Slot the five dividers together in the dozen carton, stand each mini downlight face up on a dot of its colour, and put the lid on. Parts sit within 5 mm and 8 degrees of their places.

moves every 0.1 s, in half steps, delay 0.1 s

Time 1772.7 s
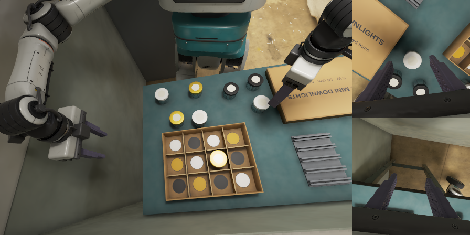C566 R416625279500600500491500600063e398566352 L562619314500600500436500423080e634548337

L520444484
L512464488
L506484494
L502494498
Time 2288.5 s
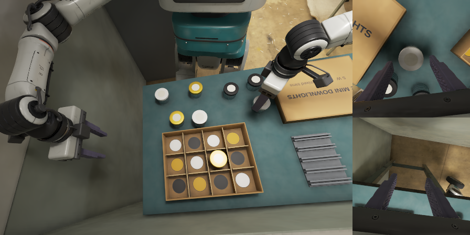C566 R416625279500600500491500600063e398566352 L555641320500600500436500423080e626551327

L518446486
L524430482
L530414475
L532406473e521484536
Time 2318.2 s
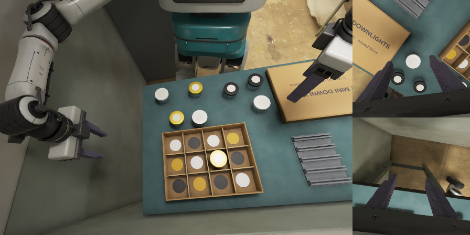C566 R416625279500600500491500600063e398566352 L566606310500600500436500423080e635547340

hold
L494516504e498494500
L486534510
L478554518
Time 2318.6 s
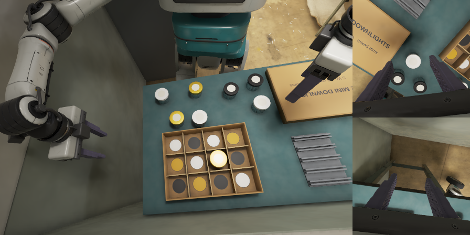C566 R416625279500600500491500600063e398566351 L566608311500600500436500423080e635546340

L470570525
L466584529
L465592531
L470586525e475508464
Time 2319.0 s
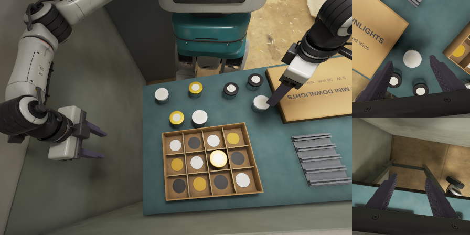C566 R416625279500600500491500600063e398566351 L559624316501600500436501423080e632547335

L478574518e475508468
L488556510e484512478
L494540506
L498520502
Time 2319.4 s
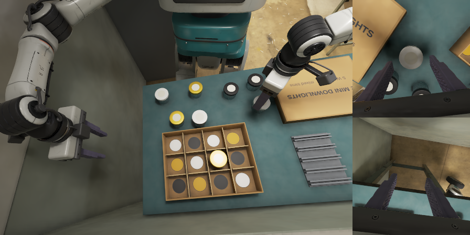C566 R416625279500600500491500600063e398566351 L555639320500600500436500423080e626550328

hold
hold
L506484496
L512466490
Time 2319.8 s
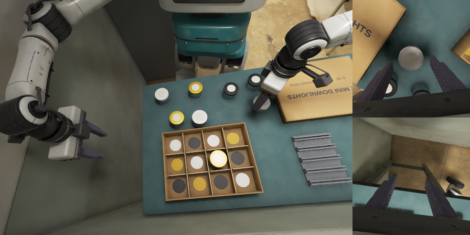C566 R416625279500600500491500600063e398566351 L555640320500600500436500423080e626551327

L518446484
L524430480
L528414476
L532406473e521482536
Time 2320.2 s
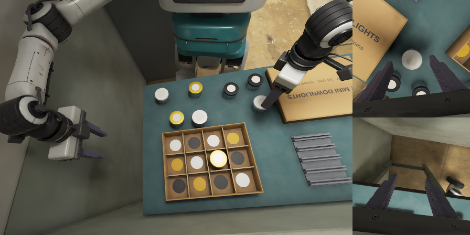C566 R416625279500600500491500600063e398566351 L559627316500600500436500423080e631549333

L530412475
L526426480
L518446486
L512464490
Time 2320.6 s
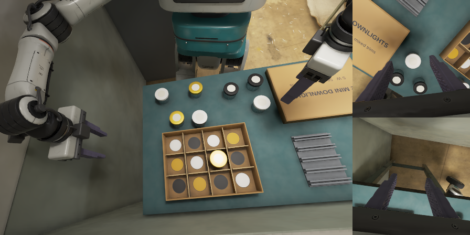C566 R416625279500600500491500600063e398566352 L565609311499600500436500423080e635547340

L506482494
hold
hold
hold
L494516506
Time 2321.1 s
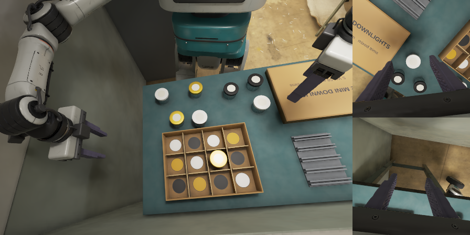C566 R416625279500600500491500600063e398566352 L566606310500600500436500423080e635546340

L486532512
L478552518
L470570525e488502480
L466586529e482502472
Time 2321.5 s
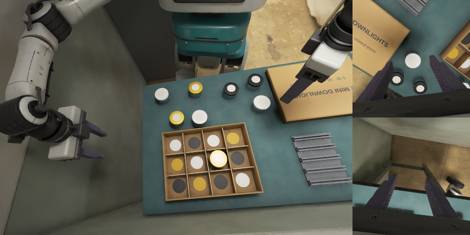C566 R416625279500600500491500600063e398566352 L564612313500600500436500423080e634547338

L466592529498498500500e475506464
L472586524e475512464
L478574518500500502500e477514468
L488556510
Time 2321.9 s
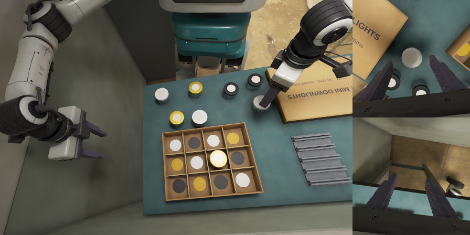C566 R416625279500600500491500600063e398566352 L557632318501600499437500423080e628548331

L494538504
L498520502
hold
hold
